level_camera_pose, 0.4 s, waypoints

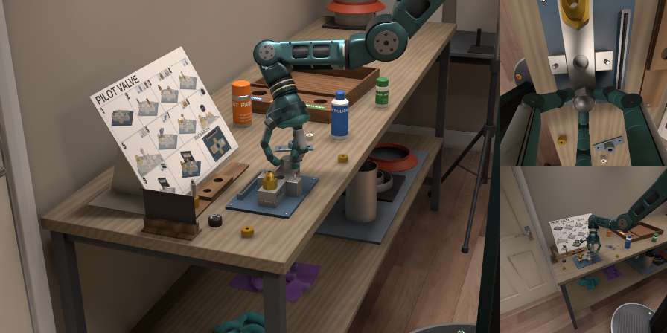R 64 720 1664, 0 100 0, -54 0 84, 35, tips 0 -25 152, 23 13 152, -22 13 152. Base. Camera 1636, -1 40 91, 100 3 0
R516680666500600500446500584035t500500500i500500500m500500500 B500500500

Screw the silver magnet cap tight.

R516680666500600500503500600015t500514494i482490491m519489491
